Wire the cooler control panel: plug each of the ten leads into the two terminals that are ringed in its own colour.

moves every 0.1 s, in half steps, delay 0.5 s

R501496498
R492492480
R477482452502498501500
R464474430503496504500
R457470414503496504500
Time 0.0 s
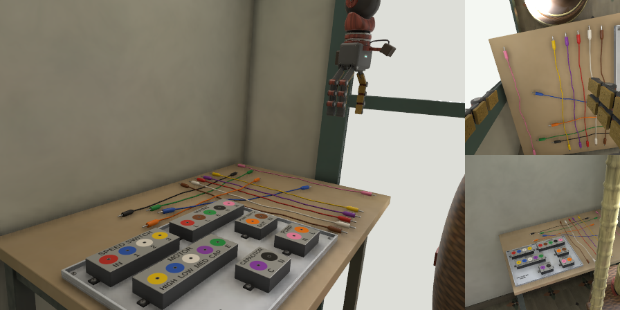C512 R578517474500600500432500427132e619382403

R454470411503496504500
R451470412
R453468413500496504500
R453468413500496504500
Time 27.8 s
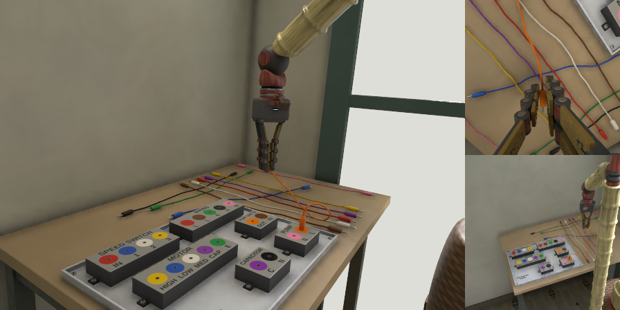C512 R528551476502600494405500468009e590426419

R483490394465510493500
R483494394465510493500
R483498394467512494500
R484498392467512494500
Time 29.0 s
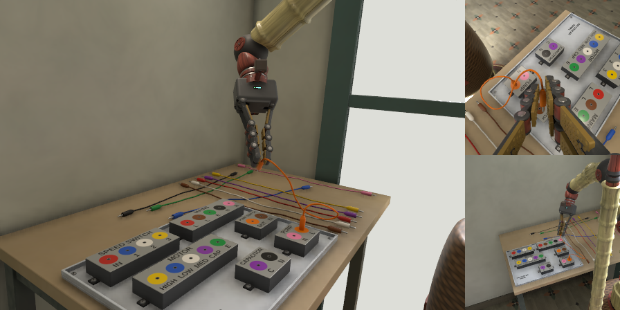C512 R516536416508576435401500488009e583425411

R504522502
R504504500
hold
R503498499
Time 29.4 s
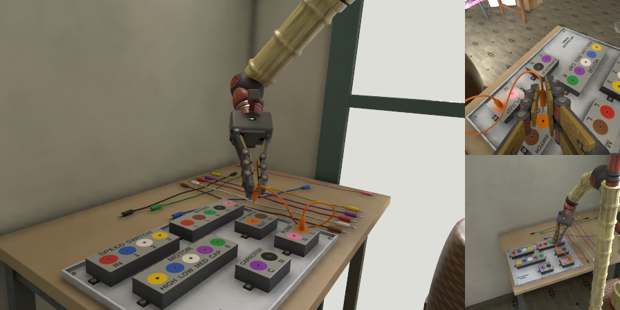C512 R514550408506563422400501493009e575434416

hold
hold
R502496501
R502496501
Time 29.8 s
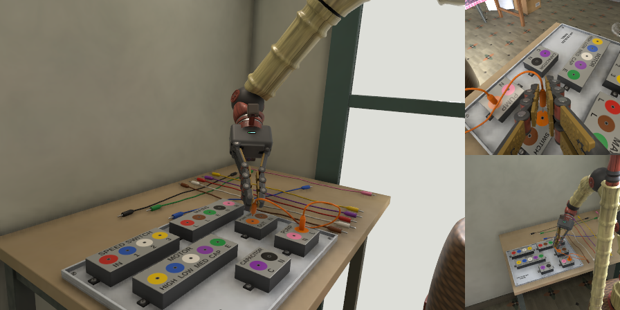C512 R514554408504561421400500495009e572439419

hold
hold
hold
hold
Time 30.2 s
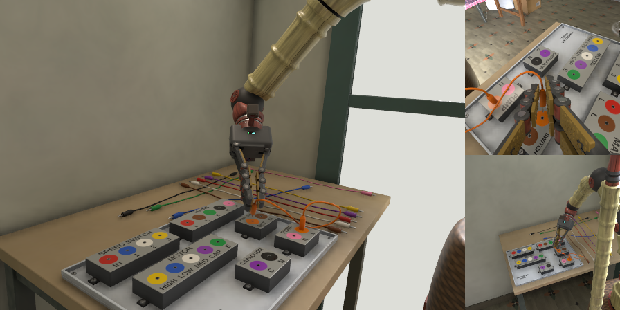C512 R514555408505561421400500495009e572439419

hold
hold
hold
hold
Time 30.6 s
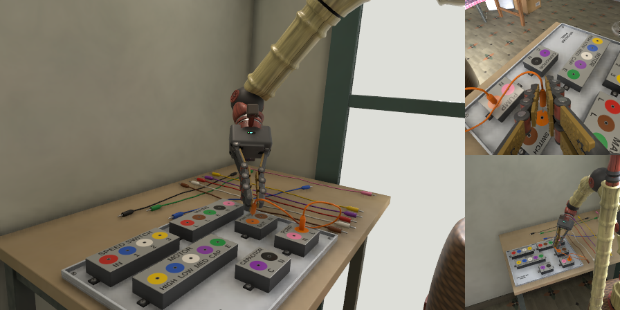C512 R514555408505561421400500495009e572439419

hold
hold
R506508505
R507518508
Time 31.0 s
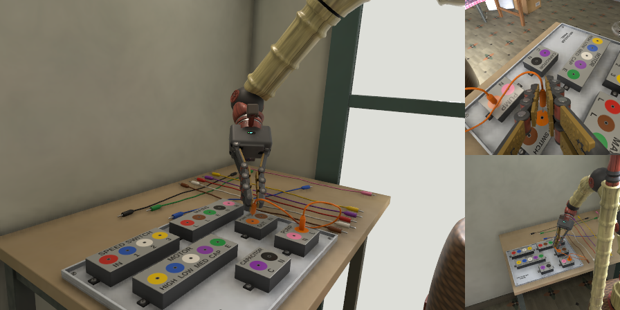C512 R514555408505561421400500495009e572439419

R505520507
R503514504
R504506500
hold
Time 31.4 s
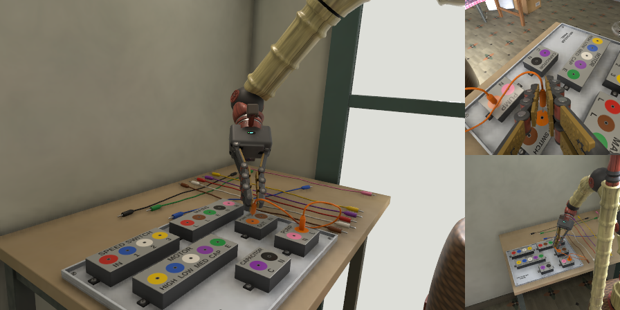C512 R514555408505561421400500494009e572439419

hold
R504502502503500499500
R503502506506500501500
R504500509515500501500
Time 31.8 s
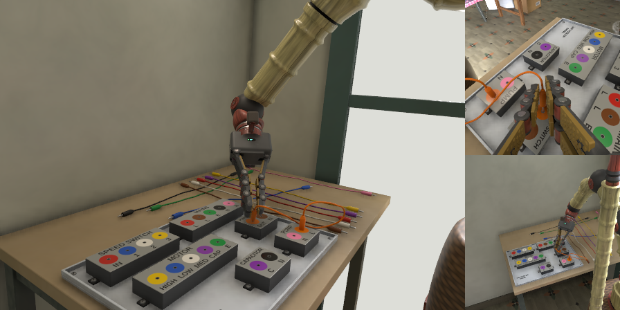C512 R514559410505561421400500495009e571442421

R502498513526500502500
R502498513533500501500
R504500513533500501500
R503502511533500501500
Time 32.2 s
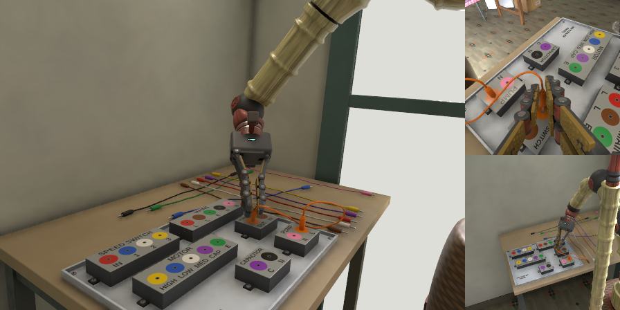C512 R514559410504562421400500495009e571442421

R504502509536500501500
R503504506536500501500
R504502502533500501500
R504500502521500502500
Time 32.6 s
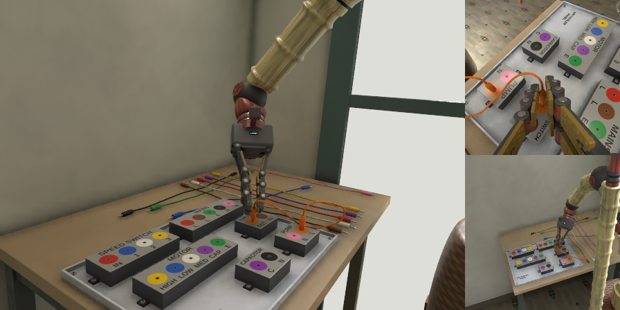C512 R514558411503575434400500495010e574435415

R504498502
hold
hold
R502498501499500502500
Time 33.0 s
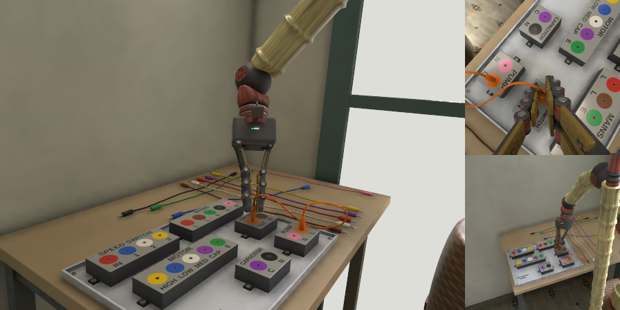C512 R514559413503589454400500495010e579428407

R501500498497500501500
R502504496
R502510496499500502500
R505516496
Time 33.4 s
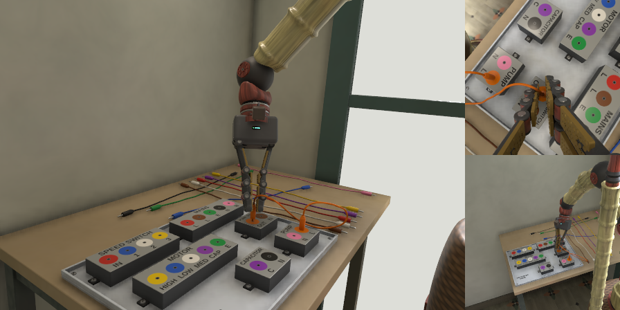C512 R514559413502591459400500495010e581425404

R505518496
hold
hold
R504506497
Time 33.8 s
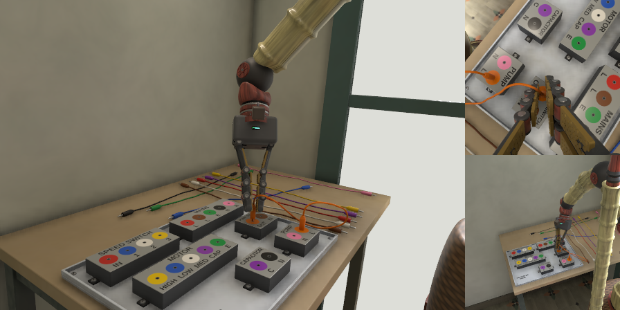C512 R514559413502591458400500495009e580426404

R503498499500500500510
R502498501500500500508
hold
hold
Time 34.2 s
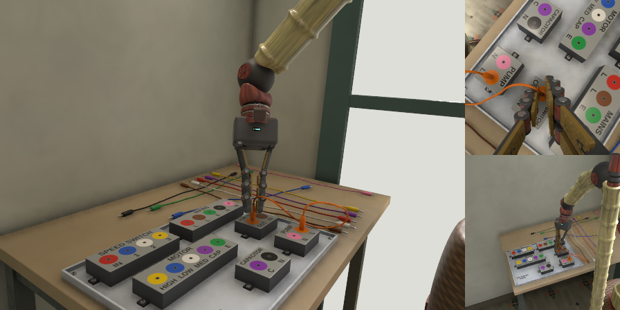C512 R514559413501591458400499495009e580426404

hold
hold
hold
R503496499
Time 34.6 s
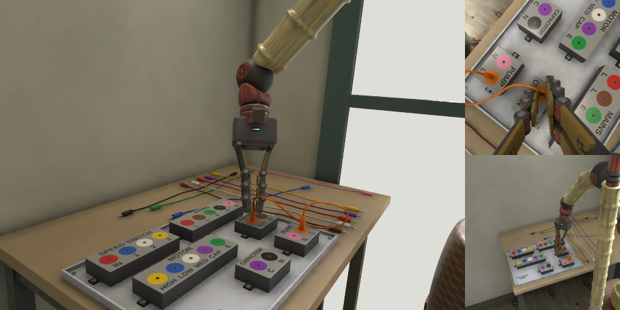C512 R514560413502591458400500495012e580426404

hold
hold
R503492504506500501500
R503490506513500500500
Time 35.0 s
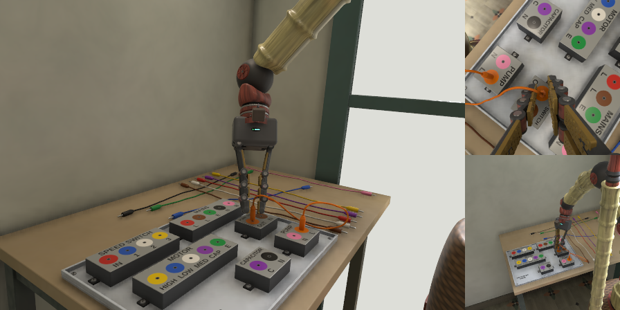C512 R514560413502591458400499495018e580426404

R505488507516500499500
R503490506515500501500
R502492505509500500500
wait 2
R503498499500500500482
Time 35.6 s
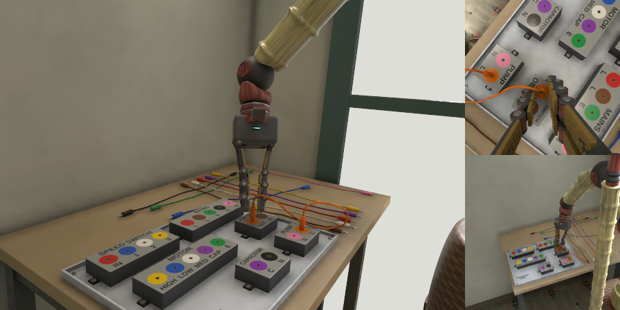C512 R514559414502593462400500495018e582424402

hold
hold
hold
hold
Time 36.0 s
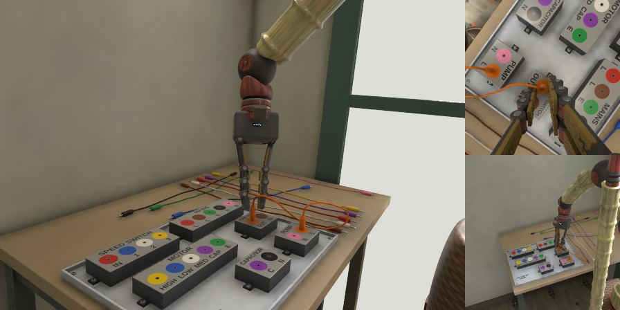C512 R514558415502595469400500495018e583423400

hold
hold
hold
hold
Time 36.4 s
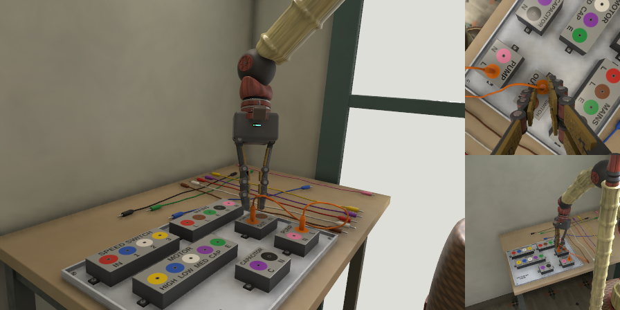C512 R514558415502595469400500495016e583423400

R503502499
hold
hold
hold
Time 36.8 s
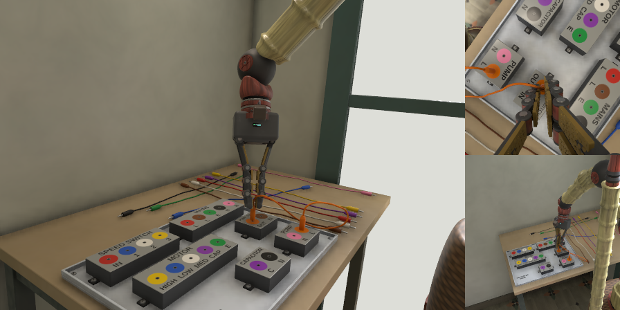C512 R514558415502595469400500495006e583423400

hold
R504508497
R505512496
R505518494
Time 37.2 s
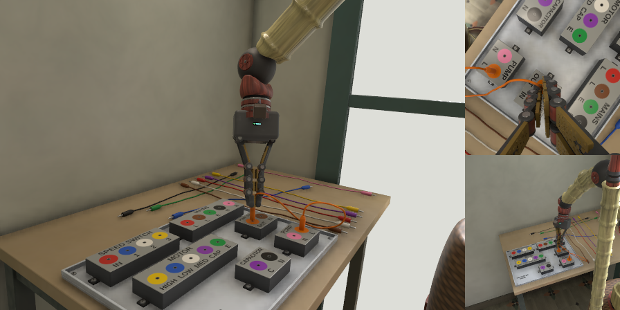C512 R514557415502595469400501495001e583423400

R506522492
R507526495
R506524497
R506522497
R507524495
hold
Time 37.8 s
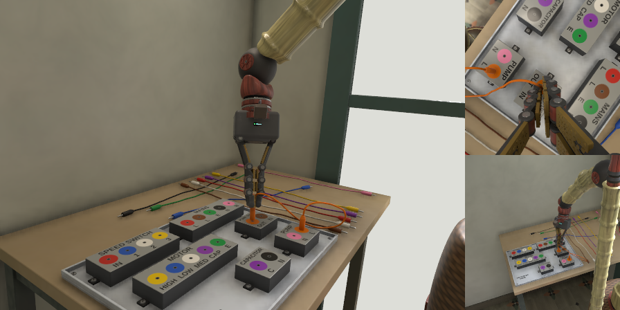C512 R514557415502595469400500495001e583423400

hold
R504508497
R502492501
R500490500
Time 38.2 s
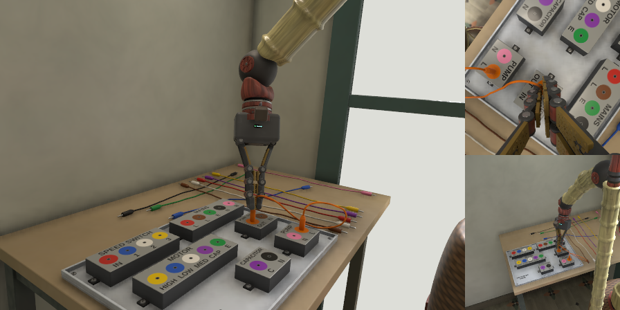C512 R514558414501595469400500495001e583423400

hold
R503490499
hold
R502490501499500502516
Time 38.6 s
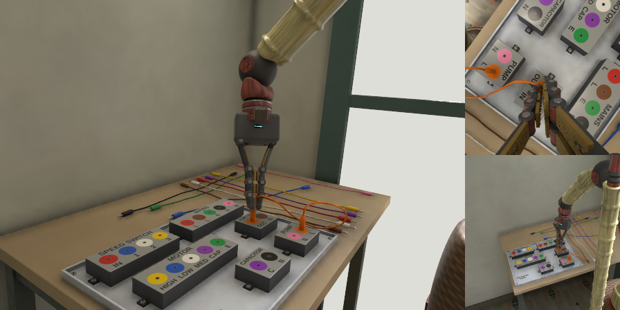C512 R514558415502595469400500495001e583423400

hold
R502492501
hold
hold
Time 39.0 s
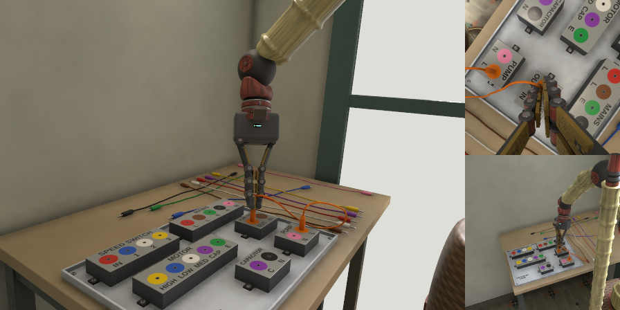C512 R514558414502595469400501495001e583423400

hold
hold
hold
R504496502
R502494517
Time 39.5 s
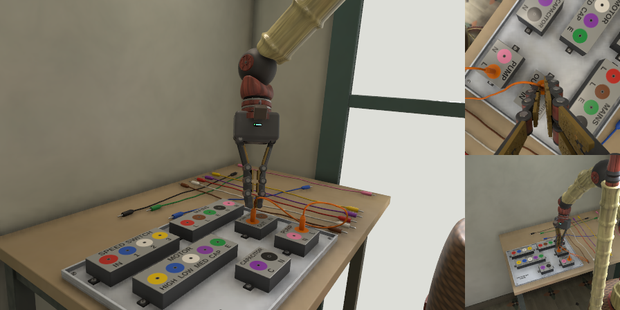C512 R514557415502595469400500495009e584422400

R500492530
R501492523
hold
hold
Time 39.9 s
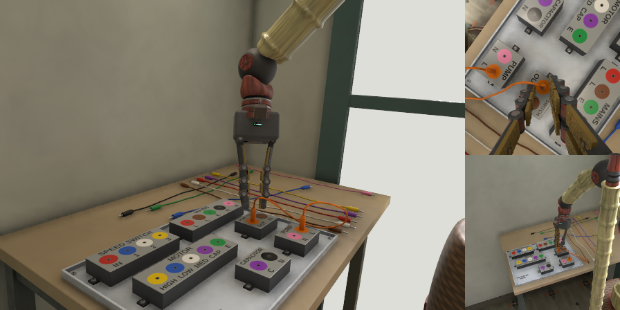C512 R514557415502595469400500495022e584422400

hold
hold
hold
R502462514
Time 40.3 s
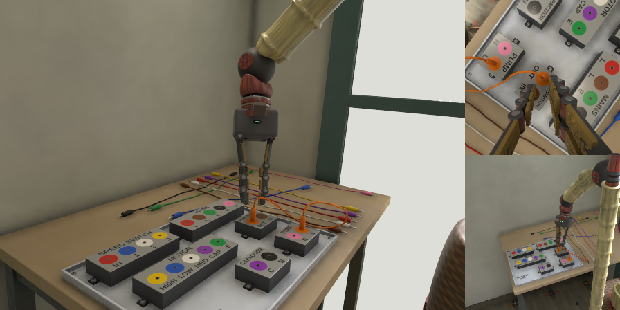C512 R514557419502595469400500495022e583423402

R504424527504504500500
R514404525521520499500
R529408513535540498500
R544430502534558495500
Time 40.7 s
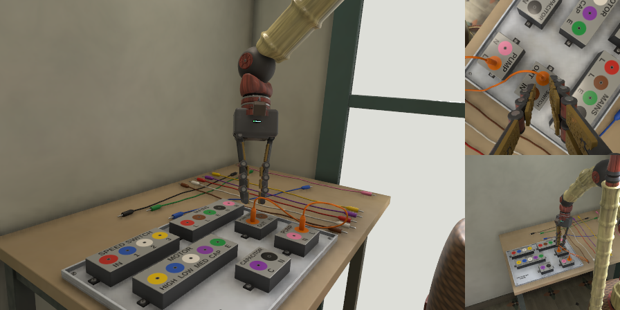C512 R514557419502595469400500495022e583423402

R559462499526570493500
R565484505518574491500
R568490508511576492500
R571494507508578493500
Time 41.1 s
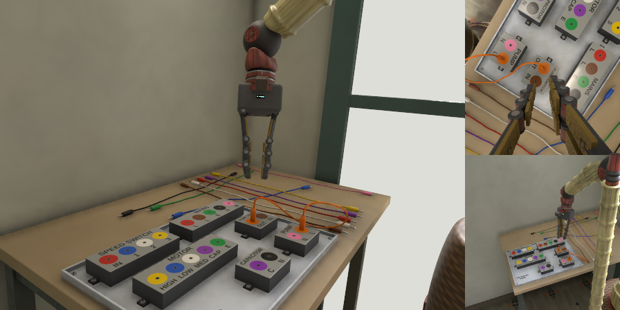C512 R516542423499598478400501506022e591417398

R574496505506576492500
R576498506506576489500
R575504507504578488500
R574516509503578490500
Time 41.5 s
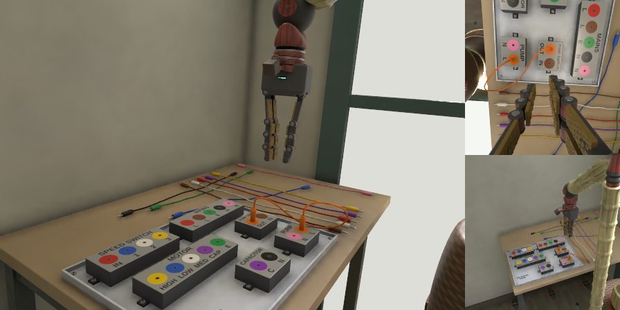C512 R528534424498600497417500555022e607408387

R574530509503576490500
R576552510501574489500
R570572509499570488500
R554586505498554490500
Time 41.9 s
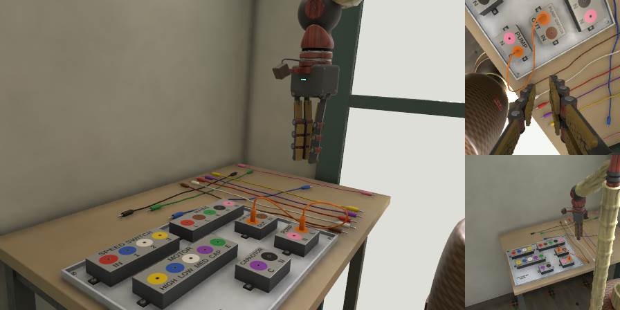C512 R544534425504600501461500592022e616405384

R537588503499536493500
R524574501500522496500
R516552499501512498500
R509524500500506500500
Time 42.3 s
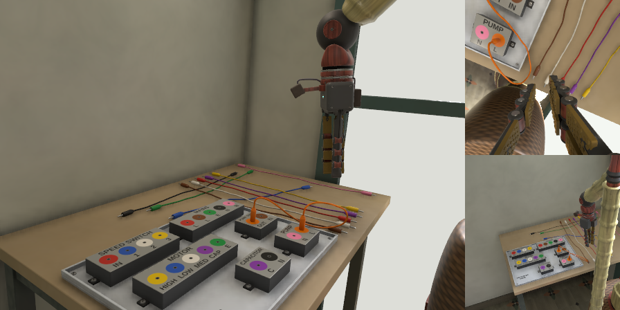C512 R560543427511599498517501598022e619406385

R506504501
R502496501502500501500
hold
hold
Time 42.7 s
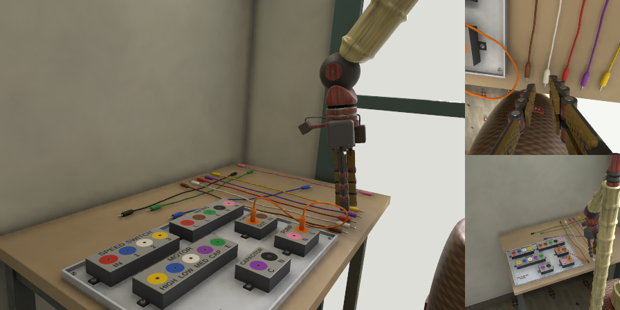C512 R566561428515599493542500591022e610411393

R497508505503504508500
R493522510508506515500
R492528512509508518500
R493528510510508516500
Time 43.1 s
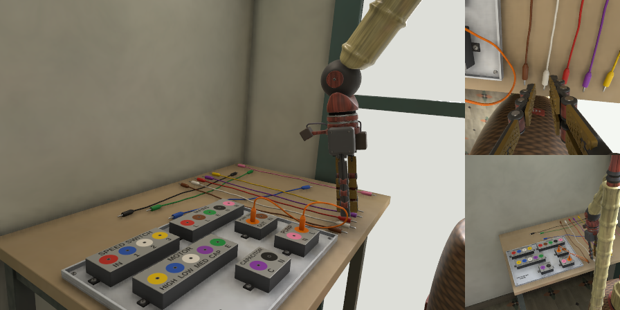C512 R567564428514599493544500590022e608412395

R496526507506506510500
R499522502502502505500
R499512502
hold
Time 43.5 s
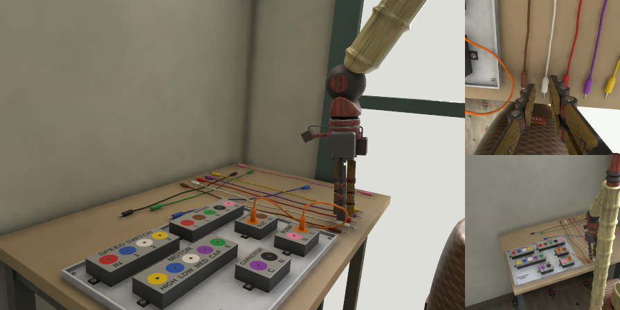C512 R566567430507600496546500589022e609413395

R500504500500500500478
hold
hold
hold
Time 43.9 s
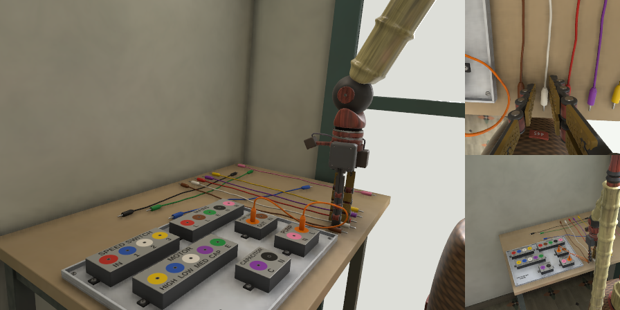C512 R565572431501600499549500587022e608415396

hold
hold
hold
hold
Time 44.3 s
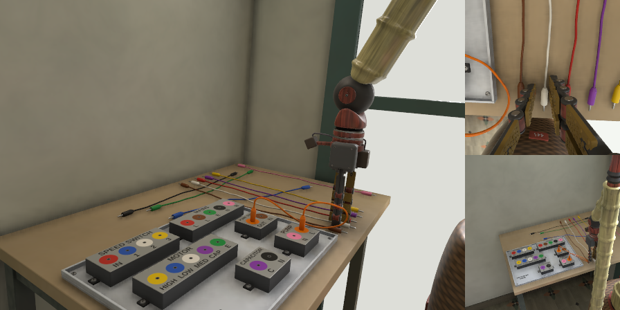C512 R564572431500600500549500587021e608415396

hold
R504502497
hold
hold
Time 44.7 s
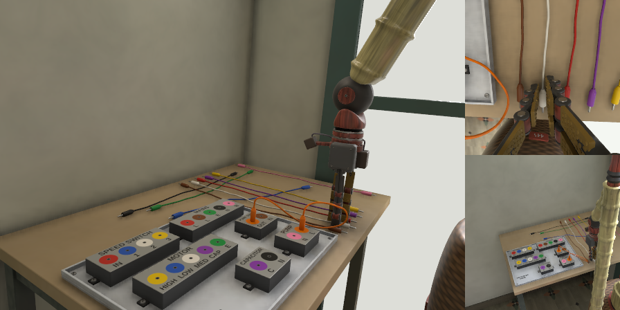C512 R564572431500600500550500587010e607415396

R497462492501482503500
R490418488502462505500
R487388486503450508500
R484386483500442509500
R478402482500436509500
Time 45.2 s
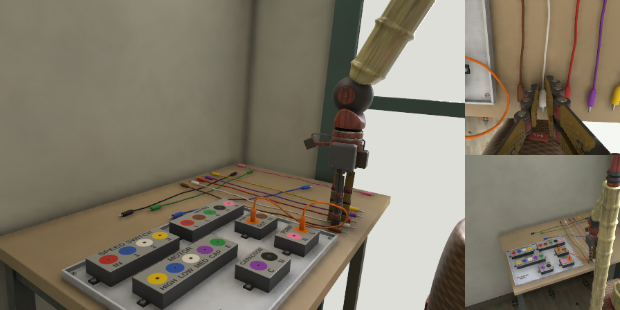C512 R564572431500600500549500587009e607415396

R472424481497432510500
R468444479495432509500
R469456477494432511500
R470466475494432511500
